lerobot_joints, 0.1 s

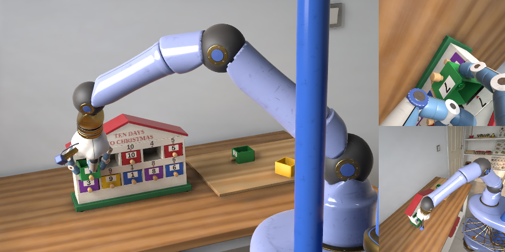R joints -64 40 -10 78 -23 49 69, 471 462 133, 47 0 -88, 88 2 47, 49, tips 0 29 102, 31 15 148, -30 15 148. Torso joints 475. Base. Camera -856 625 683, 90 -29 -32, -32 -95 -5
{"j1.pos": -63.6, "j2.pos": 39.9, "j3.pos": -9.6, "j4.pos": 77.7, "j5.pos": -22.7, "j6.pos": 49.2, "j7.pos": 69.0, "grip.pos": 34, "thumb_x.pos": 0.0, "thumb_y.pos": 28.7, "thumb_z.pos": 101.8, "index_x.pos": 31.1, "index_y.pos": 15.2, "index_z.pos": 148.3, "middle_x.pos": -30.4, "middle_y.pos": 14.6, "middle_z.pos": 148.2, "t1.pos": 475.0, "forward.pos": 0.0, "left.pos": 0.0, "turn_left.pos": 0.0}

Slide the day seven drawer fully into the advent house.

{"j1.pos": -62.2, "j2.pos": 41.1, "j3.pos": -9.3, "j4.pos": 75.5, "j5.pos": -22.3, "j6.pos": 49.5, "j7.pos": 67.5, "grip.pos": 24, "thumb_x.pos": 0.0, "thumb_y.pos": 28.6, "thumb_z.pos": 101.9, "index_x.pos": 21.2, "index_y.pos": 13.5, "index_z.pos": 146.1, "middle_x.pos": -20.6, "middle_y.pos": 13.0, "middle_z.pos": 146.2, "t1.pos": 475.0, "forward.pos": 0.0, "left.pos": 0.0, "turn_left.pos": 0.0}
